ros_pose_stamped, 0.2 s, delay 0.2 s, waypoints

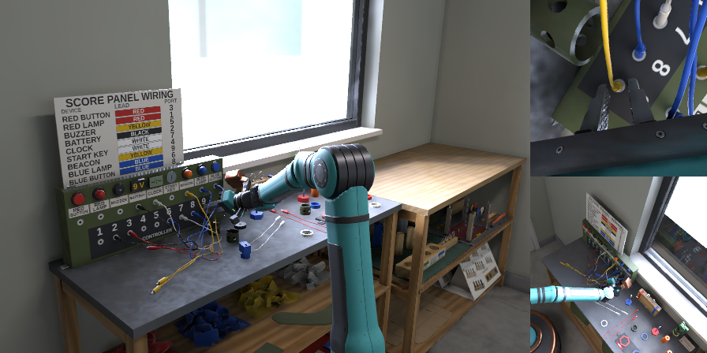R 858 -71 917, 82 47 -34, -10 70 71, 25. Camera -524 739 1508, 76 -58 -28, -61 -80 1
pose: {position: {x: 0.8576, y: -0.0712, z: 0.9172}, orientation: {x: 0.138, y: 0.807, z: 0.365, w: 0.444}}
gripper: {position: 0.0246}

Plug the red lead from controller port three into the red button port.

pose: {position: {x: 0.8451, y: -0.0740, z: 0.9193}, orientation: {x: 0.135, y: 0.809, z: 0.361, w: 0.444}}
